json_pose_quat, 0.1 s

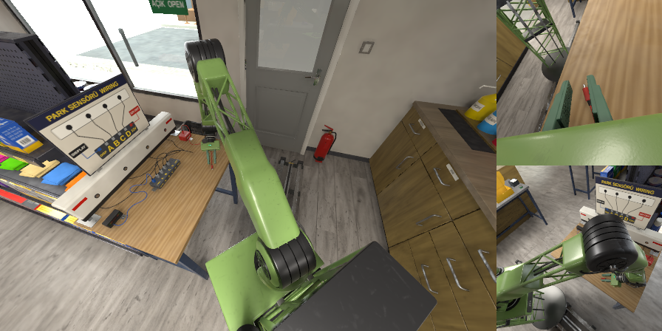R 691 9 894, -75 33 -58, 41 91 -1, 27. Base. Camera 7 155 1652, 56 -33 -76, -51 -86 0
{"arm": {"position": [0.691, 0.009, 0.894], "rotation": [0.451, -0.189, -0.867, -0.094], "gripper": 0.027}, "base": [0.000, 0.000, 0.000]}

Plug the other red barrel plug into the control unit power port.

{"arm": {"position": [0.692, 0.009, 0.895], "rotation": [0.470, -0.145, -0.867, -0.077]}}
